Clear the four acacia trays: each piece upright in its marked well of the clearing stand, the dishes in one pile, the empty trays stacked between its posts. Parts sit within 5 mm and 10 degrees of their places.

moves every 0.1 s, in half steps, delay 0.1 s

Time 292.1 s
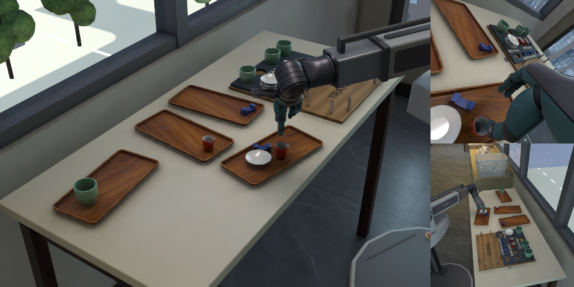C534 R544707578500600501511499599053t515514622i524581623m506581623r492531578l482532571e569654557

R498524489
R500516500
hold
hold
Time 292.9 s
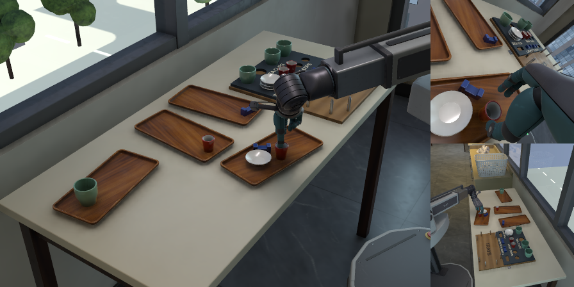C534 R544713574500600500513500599053t515514622i524581623m506581623r492531578l482532571e568658554

R503528502t500508500i500494500
R503526502t500508500i500495500m500495500
R503522502i500496500m500495500
R500516503t500499500i500497500m500496500
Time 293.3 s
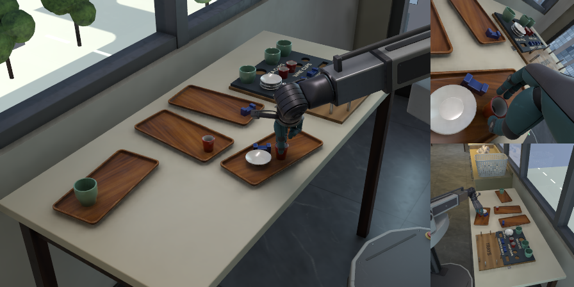C534 R544720574500600500513500599037t515522622i524574623m506575623r492531578l482532571e568664554

R500510503t500499500i500498500m500497500
R500506503t500501499i499500500m500499500
Rt501507499i500498500m500498500r500500498l501500499
Rt500501500i500501500m500501500r500500499l501500500
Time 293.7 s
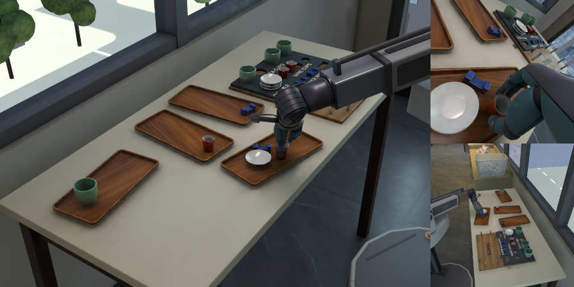C534 R544721574500600500513500599035t515522622i523572623m506572623r492531578l482532571e568666554

Rt500504500i500498500m500498500r500500499l500500499
Rt500508498i500496500m500495499r500499496l501500497
Rt501511497i500494499m500493498l502499496
Rt500508498m500494499r500499496l502499496
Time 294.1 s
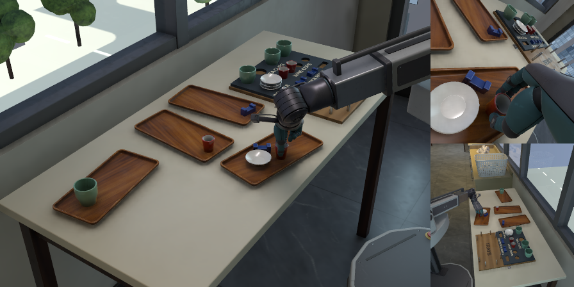C534 R544721574500600500513500599029t515526621i524570623m506571623r492531576l482532568e568666554

Rr500499496l502499496
Rr500499496l501499496
Rr500499496l501499496
R500496503t501508498r500499496l501500497
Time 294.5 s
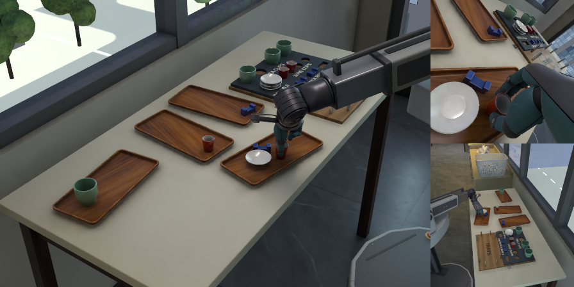C534 R544721574500600500513500599028t515526622i524569622m506570623r492529571l483530562e568666554

R500484503r500499496l501500497
R502468507r500499496
R506456519r500499496l500500498
R509450534
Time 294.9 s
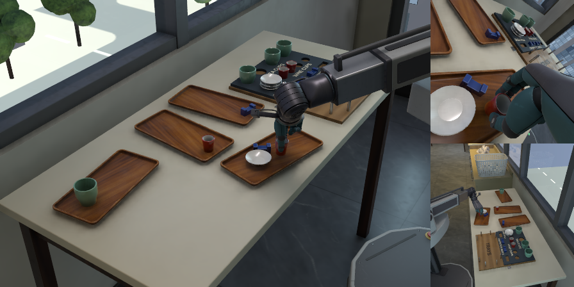C534 R544717575500600500512500599028t516526622i524569622m506570623r492528567l484530559e568663554

R516452559
R521456583
R525464606501500498500t500509498i499496500m500494498r499501498l500501500
R530472620t500510498m500493498
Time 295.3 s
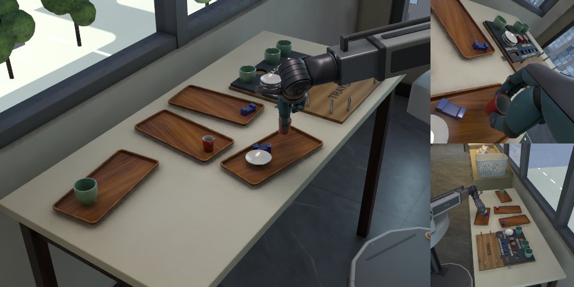C534 R548707589500600500512500599028t516526622i524569622m506570623r492528566l483530557e572655564

R531480626t501512497i499495500
R531484628i499494499m499492498r500501498
R531488628l501500500
R533492627
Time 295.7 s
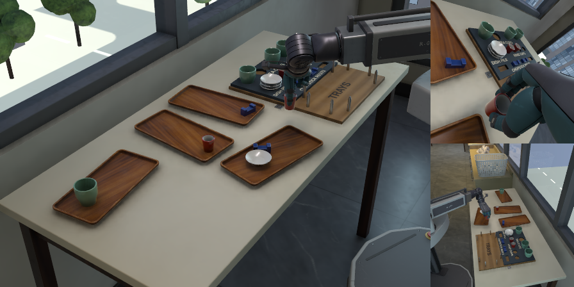C534 R555703618500600499512501599028t516526622i523568623m506569623r492529564l483531557e580650591

R534494628t501513496
R533496630
R532498631
R532500631
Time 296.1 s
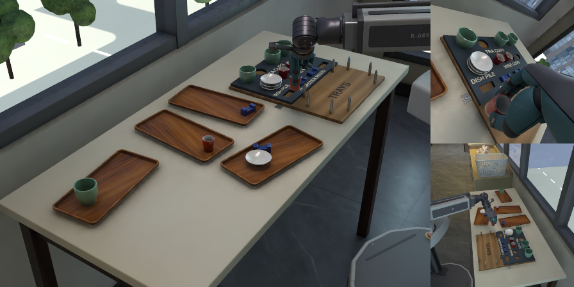C534 R561702642500600499512501599028t516526622i523569623m506569623r492529564l483531556e585649607

R533500630
R531502628
R531502628
R530504630
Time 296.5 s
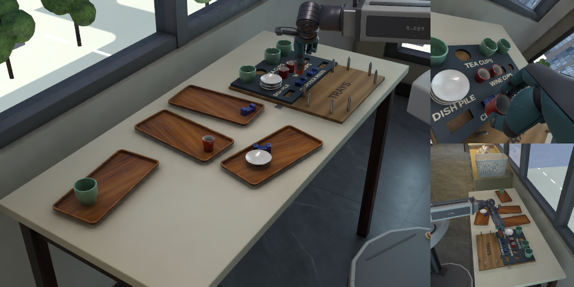C534 R568702669500600499512501599028t516526622i523569623m506569623r492529564l483531556e591649629

R532506631
R531510628t500512496
R530512627
R529516624
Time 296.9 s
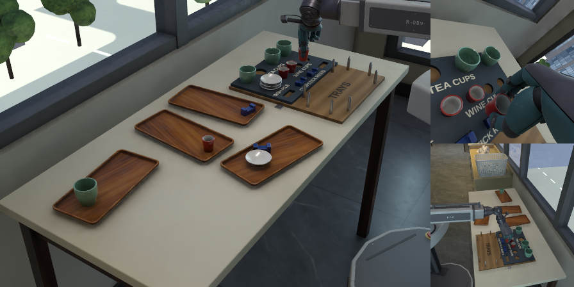C534 R576704699500600499512501599028t515526622i523569623m506569623r492529564l483531556e596651657

R528522613
R524526595
R518530573
R512534554
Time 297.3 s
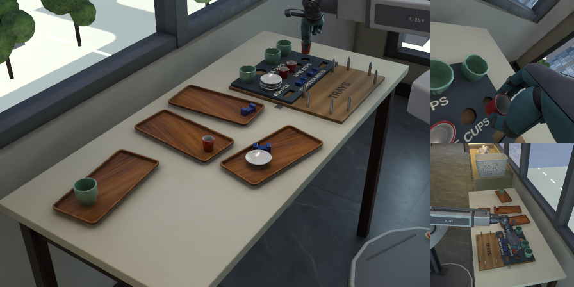C534 R581708718500600499513501599028t515526621i523568623m506569623r492529564l483531556e598654671

R506536532
R502530514
R502516504t500510497i500496499m501494497
R502506501t499508498i500497499m501495498
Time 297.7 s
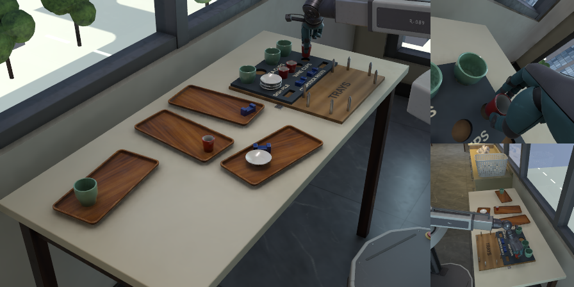C534 R582715724500600500513500599028t515526621i523568623m506569623r492529564l483531556e599660678

hold
Rt500508498
hold
hold
R500502503498500499500
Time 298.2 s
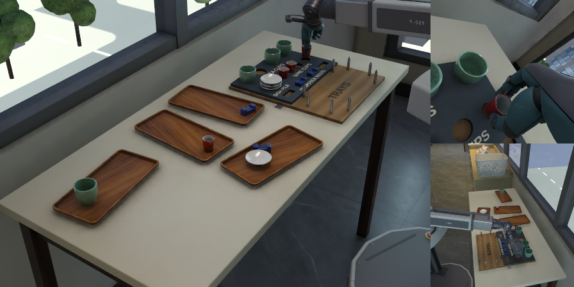C534 R582715724500600500513500599028t514526621i524568622m507570623r492529564l483531556e599661678

R499508502497500498500
R498510503498500496500
R500510503
R500510503
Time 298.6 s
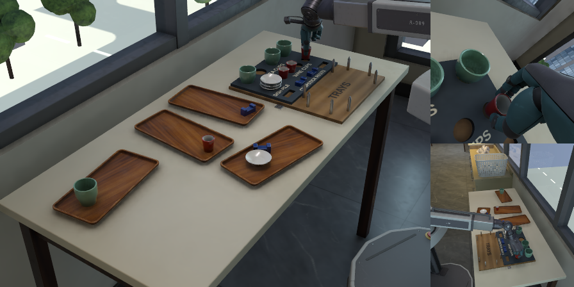C534 R582717724502600499513501599028t514526621i524568622m507570623r492529564l483531556e598662678

R502508501t502509498
R502508501
R502510501
R500510503
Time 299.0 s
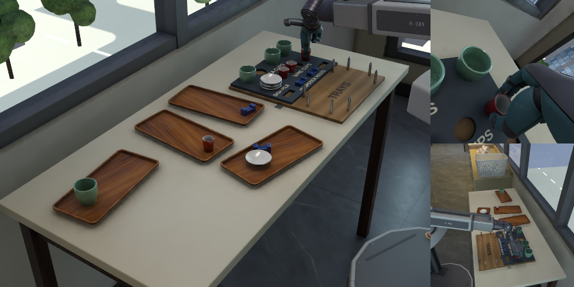C534 R582719724502600499513501599028t516526622i524569622m507570623r492529564l483531556e598663678

R499508502
R500508500
R502504501
hold
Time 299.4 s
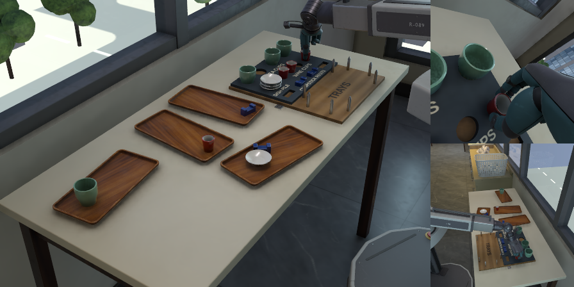C534 R582720724502600499513501599028t516526622i524569622m507570623r492529564l483531556e598665678

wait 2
Rt500505499i500498500m500497499r500500499
Rt500501500i500499500m500499500r500500499
Rt500499500i500501500m500501500r499500500
Rr499500500
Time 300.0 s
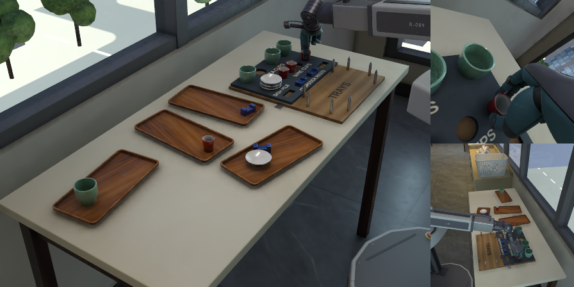C534 R582720724502600499513501599030t516525622i524569623m507570623r492529564l483531556e598665678

Rt500499500i500501500m500501500r500500499
R500498503i500502500m500501500r500500499
Rt500496500i500505500m500505500
R502494501t500493500i500507500m500507500r500500503l500499505
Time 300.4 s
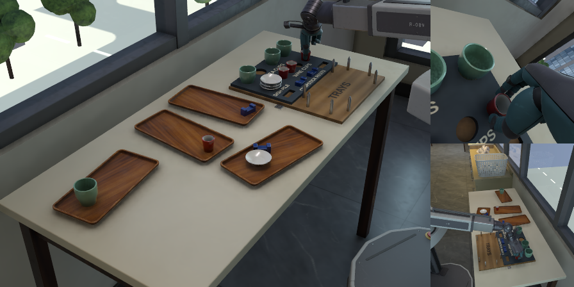C534 R582720724502600499513501599033t515524622i524571623m507572623r492529564l483531556e598665679

R502484501r499501509l500500509
R500472500499500502500t500499500i500501500m499500500r499501509l500500506
R495464494t500498500i500502500m500501500l500502509
R489460484499498502500t500496500i500504500m500504500r500501503
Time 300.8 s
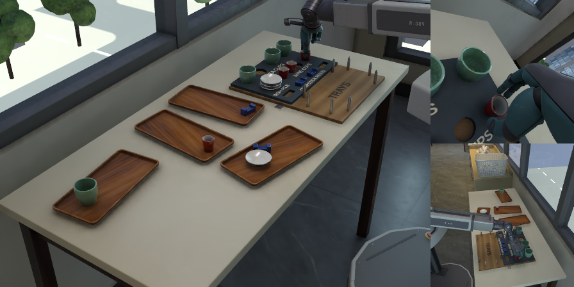C534 R582717724502600499512501599044t515518622i524577623m506578623r491529573l483530563e598662678

R478466466500496500500r500501503
R465474446502496501500i500503500r500501502
R453482425500494503500l500501502
R443486410499490502500l500501502
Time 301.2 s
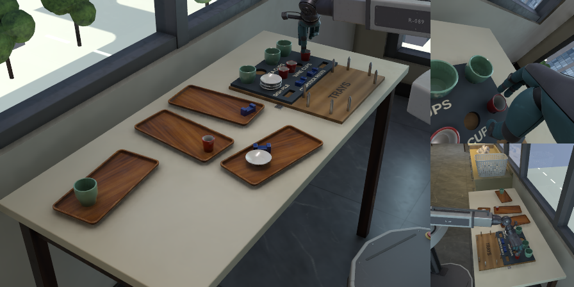C534 R577710716501600499510501599052t515514622i524581623m507581623r491531577l482532569e595656672

R437488400499490502500
R432490394499488502500
R430492393499488502500
R430494393499488502500
